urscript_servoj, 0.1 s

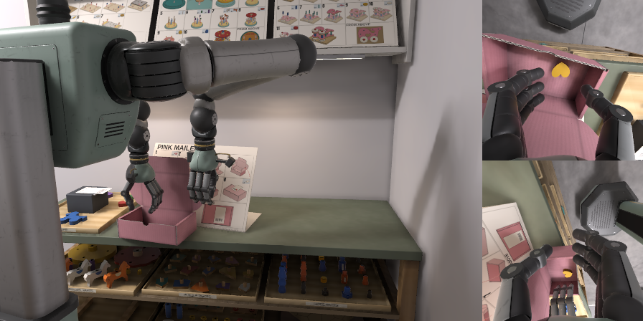R joints 99 41 -112 131 -71 -9 -1, 398 -162 166, 7 3 -100, -100 2 -7, 30, tips 0 -25 145, 23 23 147, 0 23 147, -23 23 147. L joints 89 24 -110 115 -71 -9 104, 406 81 103, -1 0 -100, -24 97 0, 56, tips 0 38 145, 23 -36 147, 0 -36 147, -23 -36 146. Torso joints 859. Base. Camera -587 -683 508, 90 37 -21, 38 -93 -2
servoj([1.7353, 0.7098, -1.9515, 2.2829, -1.2449, -0.1519, -0.0214]) # right
rq_move(195) # right
set_thumb([0.000, -0.025, 0.145]) # right
set_index([0.023, 0.023, 0.147]) # right
set_middle([0.000, 0.023, 0.147]) # right
set_ring([-0.023, 0.023, 0.147]) # right
servoj([1.5510, 0.4127, -1.9221, 2.0037, -1.2470, -0.1593, 1.8101]) # left
rq_move(141) # left
set_thumb([0.000, 0.038, 0.145]) # left
set_index([0.023, -0.036, 0.147]) # left
set_middle([0.000, -0.036, 0.147]) # left
set_ring([-0.023, -0.036, 0.146]) # left
set_torso([0.859])
set_base([0.000, 0.000, 0.0000])

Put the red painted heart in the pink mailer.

servoj([1.7314, 0.7071, -1.9537, 2.2798, -1.2430, -0.1562, -0.0223]) # right
rq_move(194) # right
set_thumb([0.000, -0.025, 0.146]) # right
set_index([0.023, 0.024, 0.147]) # right
servoj([1.6375, 0.4525, -1.9849, 2.0510, -1.2014, -0.1220, 1.6582]) # left
rq_move(142) # left
set_thumb([0.000, 0.037, 0.145]) # left
set_torso([0.861])
set_base([0.000, 0.000, -0.0001])
